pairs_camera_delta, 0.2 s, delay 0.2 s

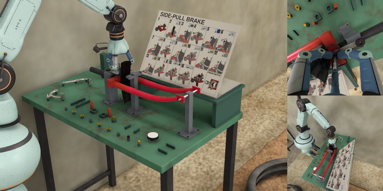R -103 -101 1758, 5 90 43, 21 -43 88, 16, tips 0 -16 132, 14 8 132, -14 8 132. Base. Camera 826, -3 -90 -43

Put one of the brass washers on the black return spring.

position x=-14 y=-25 z=-2 rotation rx=-0.1 ry=-1.7 rz=-0.8 grip=+2 thumb thumb_x=+0 thumb_y=-1 thumb_z=+0 index index_x=+1 index_y=+0 index_z=+0 middle middle_x=+0 middle_y=+0 middle_z=+0
